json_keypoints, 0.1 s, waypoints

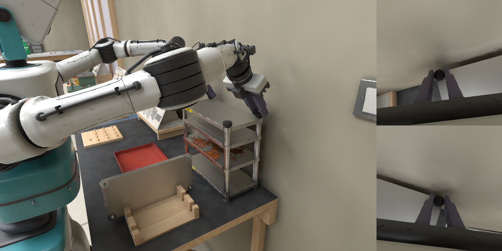R 723 -130 320, 60 13 -79, 21 -98 0, 28. L 713 170 320, 57 -6 -82, -10 -99 0, 28. Base. Camera 192 -678 582, 39 84 -38, 89 -44 -5
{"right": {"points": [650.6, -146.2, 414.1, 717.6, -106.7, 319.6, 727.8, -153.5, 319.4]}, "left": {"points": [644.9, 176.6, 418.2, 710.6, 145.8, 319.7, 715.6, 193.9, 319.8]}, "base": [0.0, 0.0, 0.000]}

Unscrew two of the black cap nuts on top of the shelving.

{"right": {"points": [660.2, -168.7, 413.8, 718.0, -121.4, 319.3, 728.4, -138.5, 319.2]}, "left": {"points": [646.5, 154.6, 417.9, 715.6, 160.5, 319.5, 710.8, 180.3, 319.4]}, "base": [0.1, 0.0, -0.001]}
